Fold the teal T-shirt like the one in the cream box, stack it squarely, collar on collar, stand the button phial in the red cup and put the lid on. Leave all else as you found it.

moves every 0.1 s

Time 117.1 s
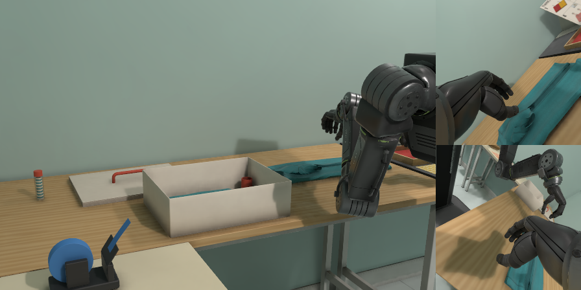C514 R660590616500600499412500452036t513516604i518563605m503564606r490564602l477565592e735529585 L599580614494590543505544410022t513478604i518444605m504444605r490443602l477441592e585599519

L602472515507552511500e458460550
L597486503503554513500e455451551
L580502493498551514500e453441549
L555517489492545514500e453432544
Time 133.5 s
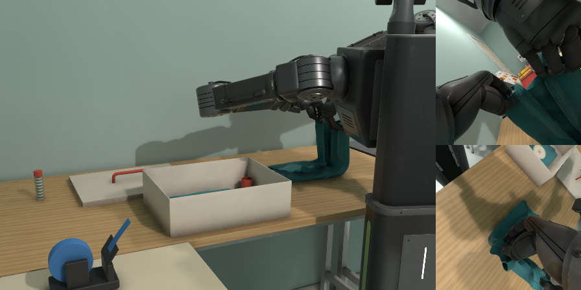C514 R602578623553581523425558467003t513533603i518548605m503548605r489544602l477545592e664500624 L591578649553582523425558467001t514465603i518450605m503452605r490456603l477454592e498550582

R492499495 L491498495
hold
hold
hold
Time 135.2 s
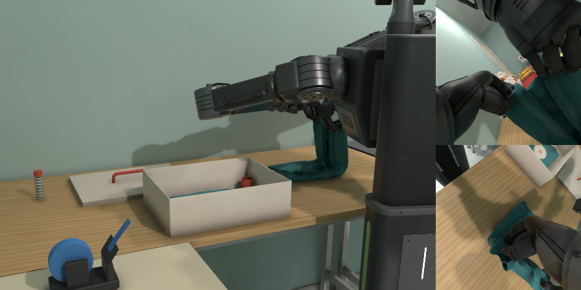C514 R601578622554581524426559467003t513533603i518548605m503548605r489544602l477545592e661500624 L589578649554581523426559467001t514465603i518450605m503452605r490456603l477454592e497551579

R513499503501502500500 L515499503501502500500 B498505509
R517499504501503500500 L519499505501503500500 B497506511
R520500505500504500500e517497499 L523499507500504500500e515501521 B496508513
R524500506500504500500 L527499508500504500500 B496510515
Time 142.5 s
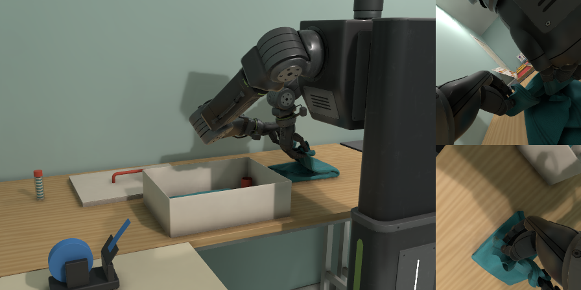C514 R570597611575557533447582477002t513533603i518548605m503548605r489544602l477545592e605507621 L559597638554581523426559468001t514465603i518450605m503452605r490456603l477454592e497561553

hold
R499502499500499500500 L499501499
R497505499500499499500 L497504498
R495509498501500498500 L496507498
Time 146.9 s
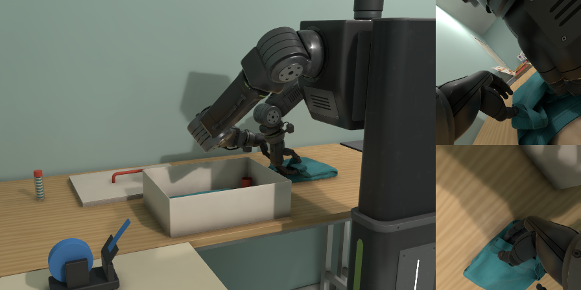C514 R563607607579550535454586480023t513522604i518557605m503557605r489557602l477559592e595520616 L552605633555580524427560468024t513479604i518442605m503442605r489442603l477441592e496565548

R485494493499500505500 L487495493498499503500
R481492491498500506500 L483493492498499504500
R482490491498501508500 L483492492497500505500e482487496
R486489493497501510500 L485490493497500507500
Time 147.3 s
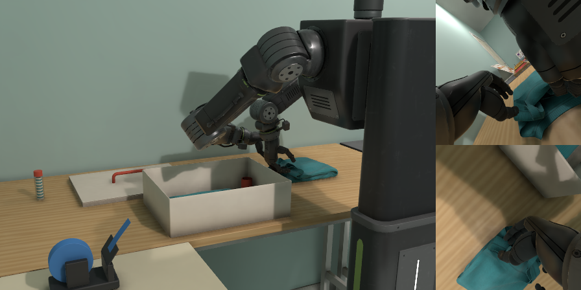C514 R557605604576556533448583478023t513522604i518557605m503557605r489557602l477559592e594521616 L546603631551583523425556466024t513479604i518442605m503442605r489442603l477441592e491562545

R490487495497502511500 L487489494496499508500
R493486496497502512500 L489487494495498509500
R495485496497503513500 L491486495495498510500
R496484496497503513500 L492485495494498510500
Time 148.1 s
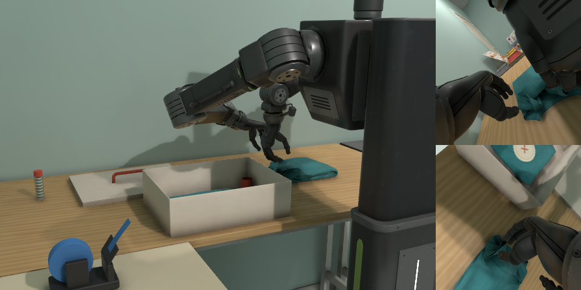C514 R552596601558578525426563476023t513522604i518557605m503557605r489557602l477559592e606515622 L539595628531594514416533457024t513479604i518442605m503442605r489442603l477441592e480548545

R501484497498503512500e523497507 L498484498495498509500e493477508
R502486497498503510500 L499485498496498508500
R502487497498503509500 L499487499496498508500
R502489497498502508500 L500488499496498507500
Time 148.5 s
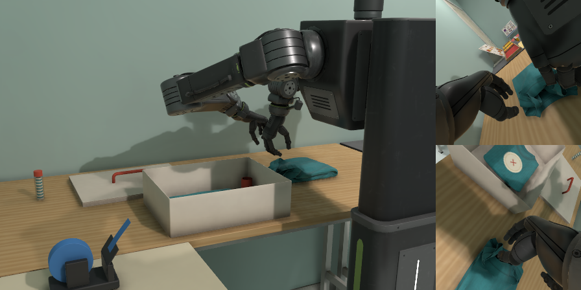C514 R552591600548585521417552478023t513522604i518557605m503557605r489557602l477559592e613513624 L537590627521597509414522453024t513479604i518442605m503442605r489442603l477441592e477541548

R502491498498501506500 L500490500497499505500
L501494499
R501497499
hold
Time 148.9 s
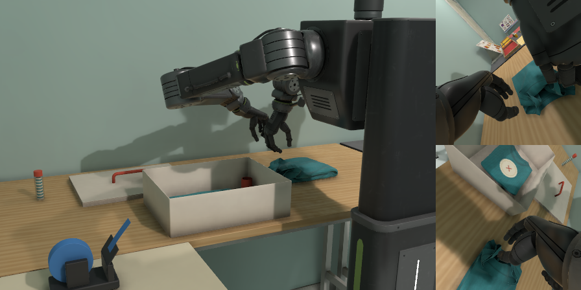C514 R552589600543588519415547478023t513522604i518557605m503557605r489557602l477559592e616513625 L537588627516598507414517452024t513479604i518442605m503442605r489442603l477441592e477538549

hold
hold
R505500501499500502500t500503500i500498500m500497500r500497500l500497500 L506499502500500501500t500498500i500502500m500503500r500504499l500503500
R509500503498499504500t500505500i500496500m500495500r500494500l500495500 L512500504500501502500t500495500i500504500m500505500r500506499l500505500
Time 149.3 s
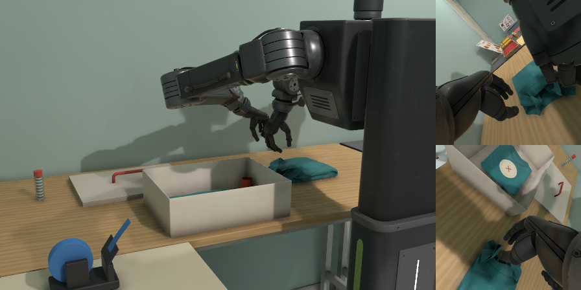C514 R552589600542589519414546477020t513523604i518556605m503555605r489556602l477557592e617513625 L538588627516599507414517452022t513478604i518443605m503444605r489444602l476442592e477538549

R513500506497498506500t500505500m500495500l500495500 L517500507499502503500i500505500m500505500l500505500
R515501507497497506500t500504500i500496500l500496500 L520501508499502504500t500496500i500505500m500505500r500503500l500504500
R517501507496497507500t500503499i500499500 L522502509499502505500t500497500i500504500
R518502508496497507500t500508498i500496499m500498499 L523504509499502505500t500497499i500502499m500501499
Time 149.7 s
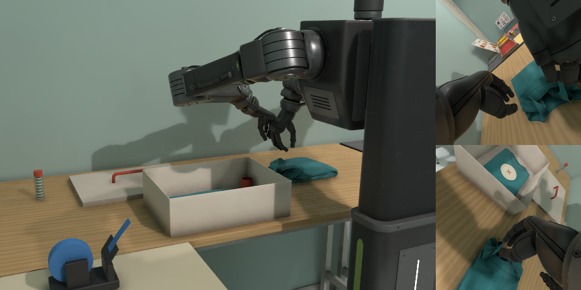C514 R557590603535592516412538473011t513529604i518552605m503551605r489551602l477553592e626514626 L544589630511599505412512454011t513473604i518449605m503449605r489449602l476447592e481537555

R519503509495496508500t499500500i500500501m500499500 L524504510498503505500t500499500i500501500m501500500
R520504509495496509500t500504499i500498500m500498500 L524506510498503505500t500498500i500501500m500501500e523496524
R521505510495496510500t500497501i500500501m500500501 L525508510498503506500t501492498i500504499m500503500
R522506510494496510500t500497501m500501500 L525509510499503506500t500500501i500500501m500500501
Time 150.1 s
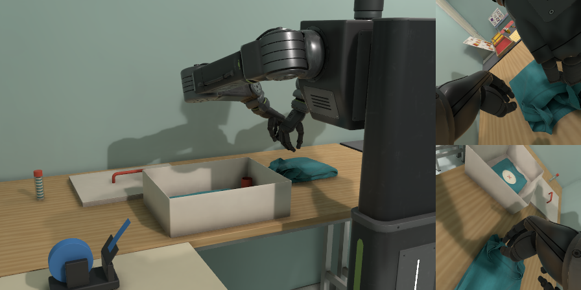C514 R563591606524596512410527467007t513530604i518551606m503550605r489551602l477552592e639516626 L552591634505600502410505457004t513468603i518452604m503451605r489449602l476447592e488536563

R522507510494496510500 L524510509499503506500i500499501m500499501
R522509510494496510500e538509492 L523511509499503505500t499504501m500498500
R523512510495497510500i500500499e535508491 L523514509
R524515510495498510500 L522517509
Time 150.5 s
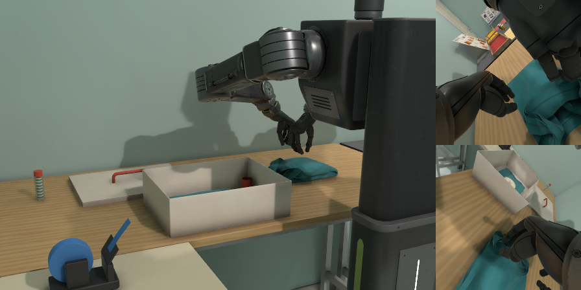C514 R571595610512599506409513461010t513528604i518550605m503551605r489551602l477552592e652519624 L560596638500600500408500460010t512472604i518450606m503449605r489449602l476447592e497537569

R522519509496499510500 L519520507
R520523508496500510500 L515521506
R514524506497500507500 L509522503
R509524503498500505500 L505522501
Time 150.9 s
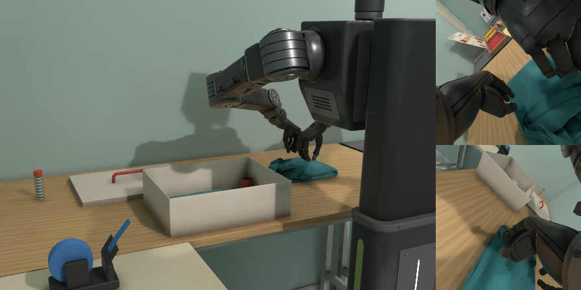C514 R577603613501600501408501460011t513528604i518551605m503551605r489551602l477552592e662525620 L565603640500600500408500460010t512472604i518450606m503449605r489449602l476447592e505541572

R504523501 L501521500
R501522499 L501519499
R500520499 L500517499
R500517498 L500515498
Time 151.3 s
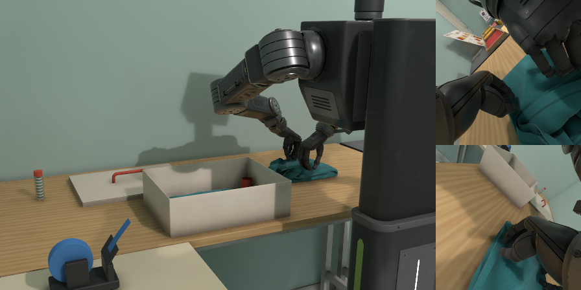C514 R577610613500600500408500460011t513528604i518551605m503551605r489551602l477552592e662530619 L565610641500600500408500460010t512472604i518450606m503449605r489449602l476447592e508545571

R500511499 L500510498
hold
hold
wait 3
R499499498 L499499499
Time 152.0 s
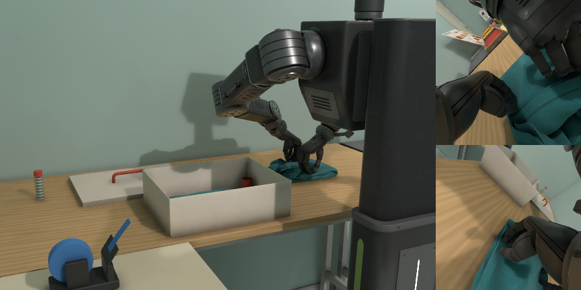C514 R577613613500600500408500460011t513528604i518551605m503551605r489551602l477552592e661531619 L565612640500600500408500460010t512472604i518450606m503449605r489449602l476447592e509547571

R498499498
hold
L499499498
hold
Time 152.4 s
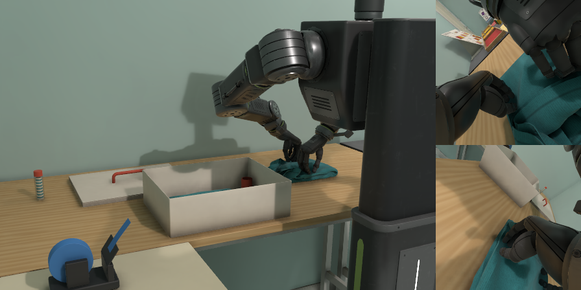C514 R577613613500600500408500460011t513528604i518551605m503551605r489551602l477552592e661531619 L565612641500600500408500460010t512472604i518450606m503449605r489449602l476447592e509547571

hold
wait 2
R499503499 L500503499
R499506499 L500507499
R499506498 L500507499
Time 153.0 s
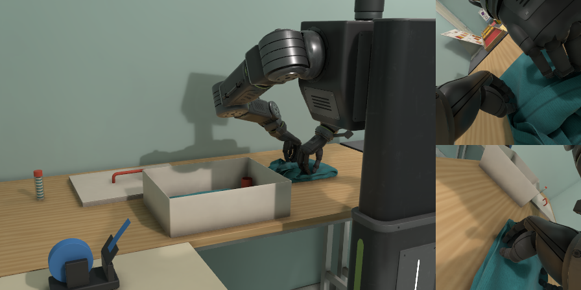C514 R577614613500600500408500460011t513528604i518551605m503551605r489551602l477552592e661532619 L565613641500600500408500460010t512472604i518450606m503449605r489449602l476447592e509548571

R500504498 L499505499
R500502498
L499501498
R499501499
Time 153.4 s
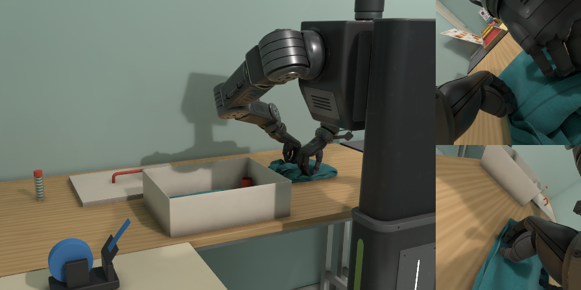C514 R577615613500600500408500460011t513528604i518551605m503551605r489551602l477552592e661532619 L565615641500600500408500460010t512472604i518450606m503449605r489449602l476447592e510548571

R499501499t500497500i500503500m500502500r500502500l500503500 Lt500503500i500496499m500498500r500498500l500497500
R498501498 L498500498m500497500
R497500498t500496500m500503500r500503500l500503500 L497500497t500503500i500496499r500498500
R496500497t500494500i500505501m500504500r500504500l500503500 L497500497t500506500i500494500m500495500r500496500l501497500
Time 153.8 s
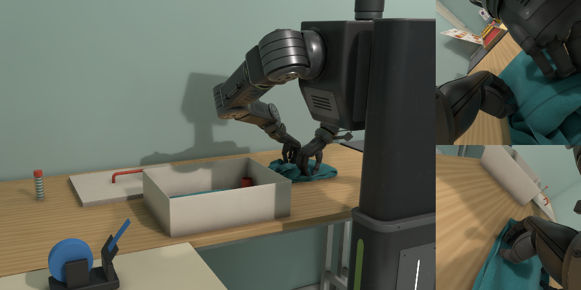C514 R577615613500600500408500460015t512526604i518553605m503553605r489553602l477555592e660533619 L565615640500600500408500460014t512474604i518447604m503447605r489447602l476445592e510548570

R496500497i500505501l500503500 L496501497t500507500i500493500m500495500r500496500l501497500
R496500497t500493500i500507500m500504500r500505500l500504500 L496500497t500508500i500492500m500493500r500495500l500495500
R497500498t500494500i500506500r500503500 L496500497t501507500i500493500m500493500r500496500l500496500
R497501498t500492500i500508500m500505500r500505500l500505500 L497500497t501508500i499493501m500493500r500496500l500495500
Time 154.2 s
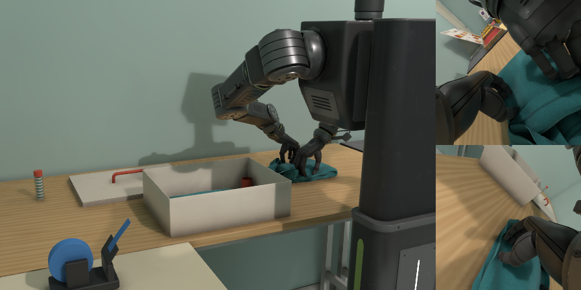C514 R575615612500600500408500460026t512520604i518559605m503557605r489558602l477559592e659533619 L564615640500600500408500460029t513482604i518439604m503440605r489441602l477440592e509549570

R496501497t501493500i500507500 L497500498t500508500i499492501m500492501r500494500l500495500
R496500497t501491500i500508500m500505500r500505500l500505500 L496501497t500507500i500493501m500493501r500494500l500496500
R496500497i500507500m500505501r500504500l500504500 L496500497t500507500i500492500m500492500r500492500l500495500
R496500497t500492500i500508500m500507501r500505500l500505499 L496500497r500497500
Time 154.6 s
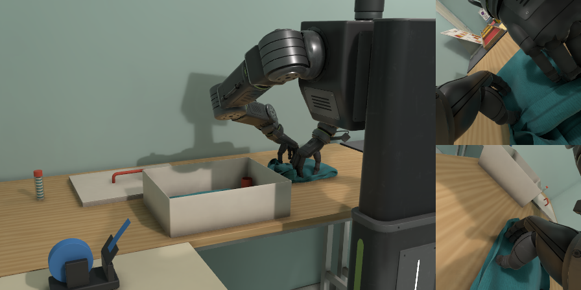C514 R574615612500600501408500460040t513512604i517567605m503562605r489563602l477565592e658533620 L562615639500600500408500460045t513490604i517432605m503432605r489434602l477434592e507549569

R496501497t500493500i500507500m500506500r500505500l500504499 L496500497t500506500i500493500m500493500r500497500l500495500
R496501497t500493500i500506500m500507500r500505500l500504500 L497501498
R497500498t500493500i501505500m500507500r500504500l500504500 L497501498t500506500i501494500m501494501r500496500l500495500
R497500498t500493500i501506500m500507500r500504500l500504500 L497500498i501496500
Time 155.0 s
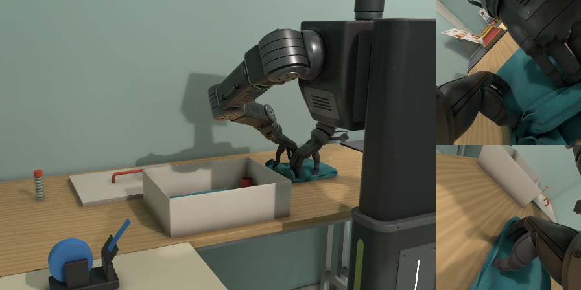C514 R573616611500600500408500460054t513505604i517573605m503570605r489569602l476571592e657534620 L561615639500600501408500460057t513495604i517426605m504427605r489430602l477428592e507549569

R497500498t500493500i501506500m500508500r500505500l500504500 L496500497t500505500i501495500m500494500r500495500l500497499
R496501497i500505499m500508499l501502500 L496500497r500497500l500498499
R496501497t500494499i500506499m500508499r500506500l501502500 L496501497t500505499i500495499m500494499r500495500l500496499
R496500497m500506500r500504500l500503499 L497500497m500495500r500497500
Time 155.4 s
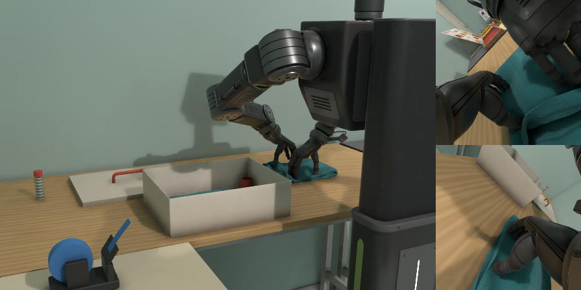C514 R572616611500600500408500460067t512499604i518579605m503578604r489575602l477575592e656534620 L560615638500600501408500460066t513500604i518421605m504421605r489425602l477426592e505549568

R496500497t501494499i500506500m500507500r500505500l500505498 L497500497t500505499i500495499m500494500r500495500l500494498
R496500497i500504500 L497500498t499504500l500495498
R496501497t501495500i500504500m501505500r500504500l500506498 L496500498t499504500i501496500m499495500r500496500l500495498
R496501497r500504500 L496500497t500501501i501497500m499495500r500497500
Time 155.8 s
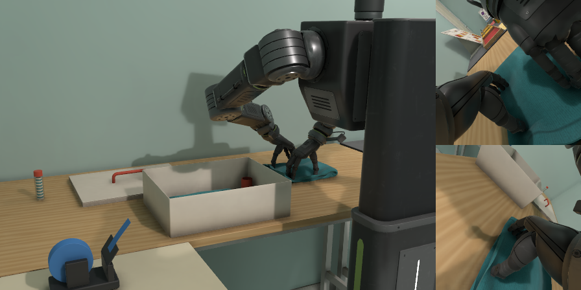C514 R571616610500600500408500460078t513494603i518585605m503585604r489580602l478578591e655534621 L559615638500600501408500460076t512505604i518416604m504416605r489420602l477420590e504549568

R496500498t500496500i499503500m500504500r500505500l499506498 L497500497i500497500r500497500l499497499
R496500498i499503500m500504501l499505498 L497501497t500500501i500497500m500495500r500496500l499497499
R497500498t500497499i500503499m500505500r500504500l499504498 L496500498t500501500i500497500m500496500r500496500l500497499
R497501497t500497499i500502499m500504500r500504500l500503498 L496500498t500503499i500497499m500495500r500496500l500497498
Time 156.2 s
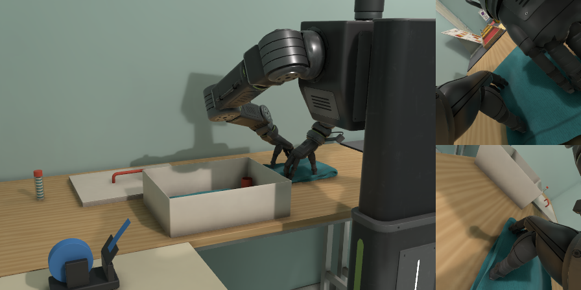C514 R569616610500600501408500460081t513491603i517589604m504589605r489585602l476584588e654534621 L558616637500600501408501460081t512506605i518412604m503412605r489415602l476416588e503549567

R496501497t500496498i500503498m500505499r500505500l500503498 L496500498t501504499i500497499m500496500r500497500
R496500497t500496498i500505498l500504498 L497501498t501506498i501497498m500495500r500496500l500496498
R496500497i501506498m499503500 L497500498t500503499i501499499
Ri501506498m499501501 L498500498i500502500
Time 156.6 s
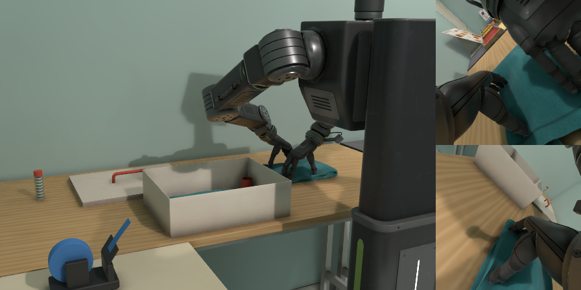C514 R568616609500600500408500460081t513486601i517589604m504593604r489590602l477587586e653535621 L556616637500600501408501460081t513511603i518409602m504407605r489410602l477413587e502549566

R499501499t502501500m499499501 Li500504502
R500501499t502503500 Li500506502m499500500
Rt501505502i500499500m500498500 Li500508503m499501501
Rt500505502 Li499508502
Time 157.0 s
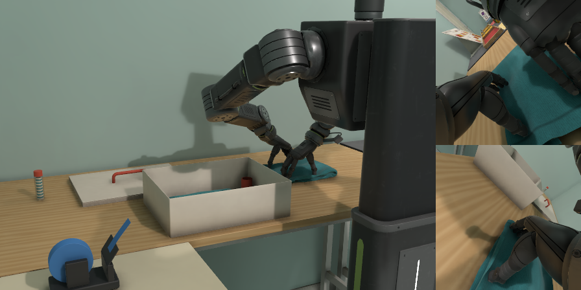C514 R568616609500600500408500460081t514488602i518593603m503593605r489590602l476588586e652535621 L556616637500600501408501460081t512511603i518413604m503407605r489410602l477412586e502549566

Rt500506502i500498501m500497500 Li499508502m500502500
Rt500506502 Lm500502500
Rt500506501m500498500 Li500506501m500502500
Li500505501
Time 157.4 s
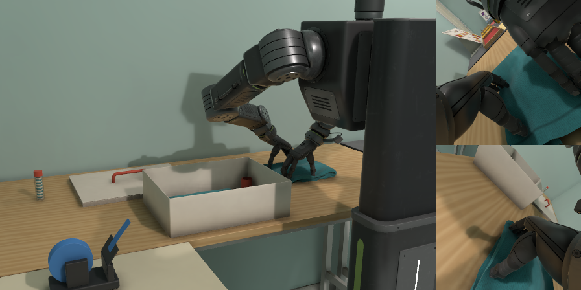C514 R568616609500600500408500460081t513493604i518591604m503591605r489590602l476588586e652535621 L556616637501600501408501460081t512511603i517419606m503409605r489410602l477412586e502549566

Rt500503500i500499500m501498500 Li500505501m500502500
Rt500500499 Li500505501
Rt500499499 Lm500502501
hold
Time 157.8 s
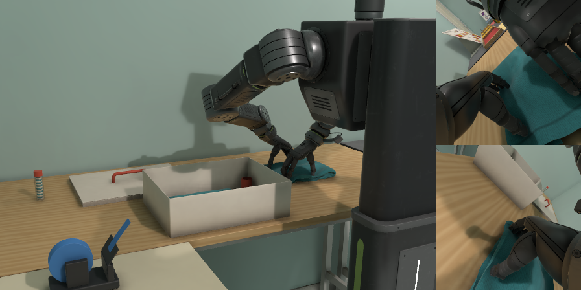C514 R568616609500600500408500460081t513494603i518590604m504589605r489590602l476588586e652535621 L556616637501600501408501460081t512511603i517421606m503410605r489410602l477412586e502549566

Rt500499500i500499501 Li500503501
Rm500499501
Ri500498501
Li500502500
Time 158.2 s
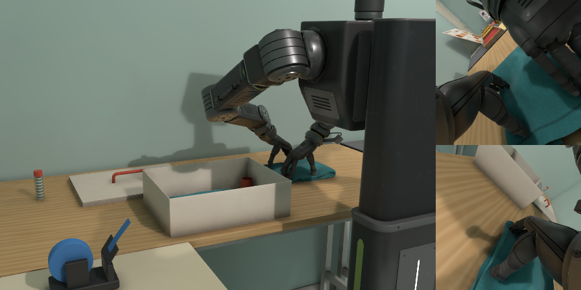C514 R568616609500600500408500460081t513493603i518589604m504589606r489590602l476588586e652535621 L556616637501600501408501460081t512511603i517420607m503410606r489410602l477412586e502549566

Li500501500
Li501500500
Ri500499500
hold
Li500500499
Lm499502500
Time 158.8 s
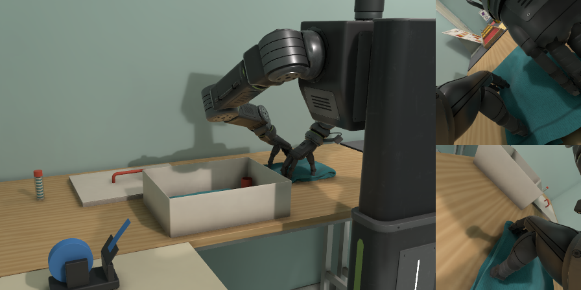C514 R568616609500600500408500460081t513493603i518589604m504589606r489590602l476588586e652535621 L556616637501600501408501460081t512511603i518419606m504410606r489410602l477412586e502549566

Ri500499500 Li500499500
Ri500498501m500500499 Li500500501
Ri500497501
Ri500495501 Li500501500
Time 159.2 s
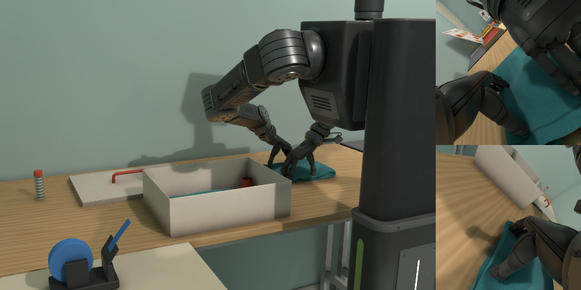C514 R568616609500600500408500460081t513493603i518588604m504589605r489590602l476588586e652535621 L556616637501600501408501460081t512511603i517419606m503410605r489410602l477412586e502549566

Rm499500500
Ri500496501 Li500499499
Ri500496501 Lm500501500
Ri500495502m500501501
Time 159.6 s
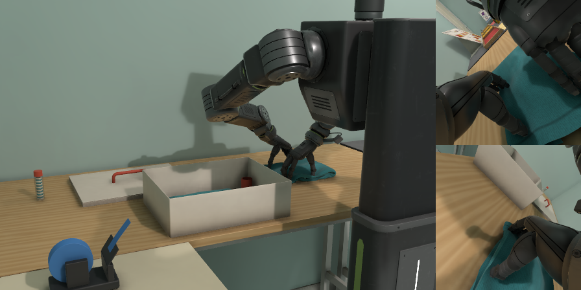C514 R568616609500600500408500460081t513493603i518585605m503589605r489590602l476588586e652535621 L556616637501600501408501460081t512511603i517419606m503410605r489410602l477412586e502549566

Li500502501
Ri500495501
Rm500501500
Ri500497500 Li500501500 B499500500
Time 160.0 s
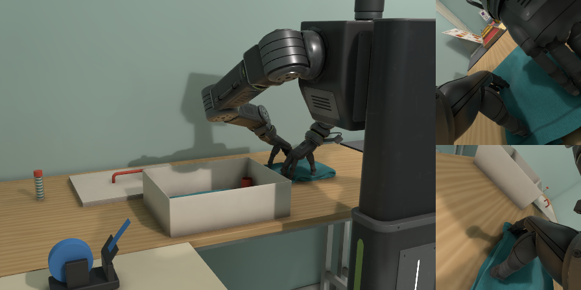C514 R568616609499600500408500460080t513493603i517582606m503589606r489590602l476588586e652535621 L556616637501600501408501460081t512511603i517419606m503410605r489410602l477412586e502549566

B493500500
Li501500500 B482500500
Ri500497501m500501499 Li501500500m501502501 B469500500
Ri500496501 B458500500
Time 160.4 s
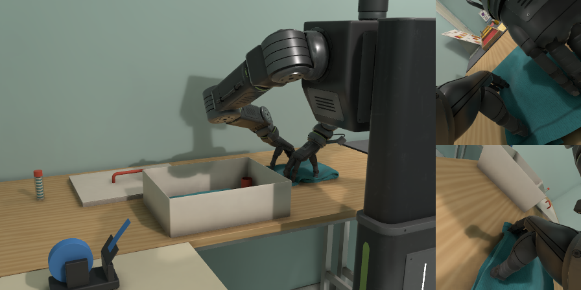C514 R571617603500600500408500460080t512493603i517582606m503590605r489590602l476588586e656535614 L559616631501600500408501460081t512511603i517419606m503410605r489410602l477412586e505549559

Ri500497501 B448500500
Rm501501500 B442500500
B438500499
L499501499 B438500499
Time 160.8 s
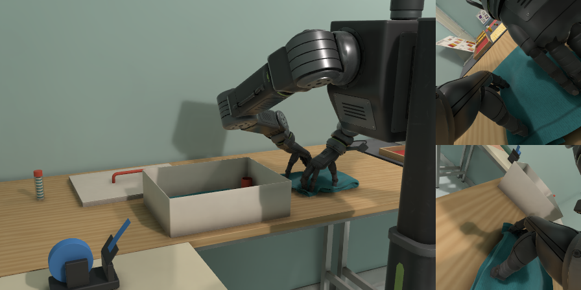C514 R581616580500600501408500460079t512493603i517580607m503590605r489590602l476588586e665535592 L569616607501600501408501460081t512511603i517419606m503411605r489410602l477412586e515549537

Ri501500500 Lm501501500 B440500500
Ri501501500 B445500500
Ri500501499 Li501501500 B453500500
Rt502500500i500501499 B463500500
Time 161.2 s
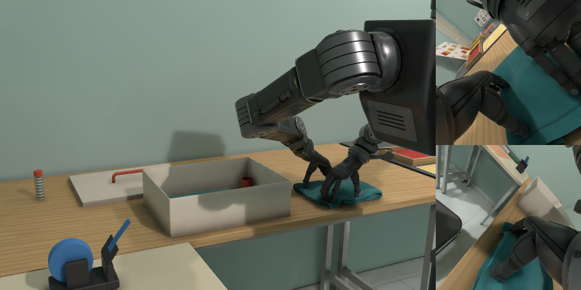C514 R591616557500600501408500460080t513493603i518581606m504590605r489590602l476588586e675535570 L579615585500600501408501460081t512511603i518419606m504411605r489410602l477412586e525549515

Ri500501499 Lm500500501 B475499500
Ri500501500 Li500502501 B487499500
Ri500506499
Ri500507499m500499501 Li500501500
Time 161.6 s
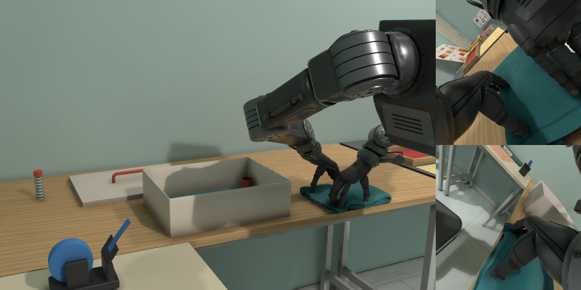C514 R594616551500600501408500460081t514493603i518584605m504591605r489590602l476588586e678535563 L582616579500600501408501460081t512511603i518420607m504411606r489410602l477412586e528549509

Lm500499499
Li499500499m499499499
Rt499500500m499499500 Li499500500
hold
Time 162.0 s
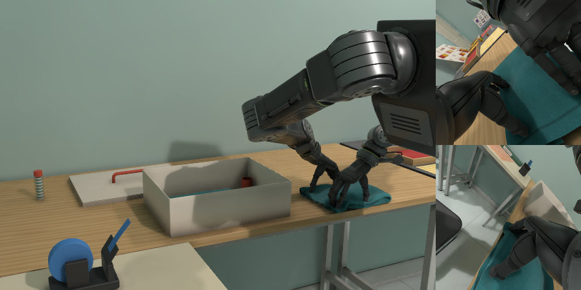C514 R594616551500600501408500460081t514493603i518589604m503590606r489590602l476588586e678535564 L582616579501600501408501460081t512511603i517419606m504411605r489410602l477412586e528549509

hold
L500499499500500500500i500502501
Rt499500500m500498500 Lm499499500
R500499499
hold
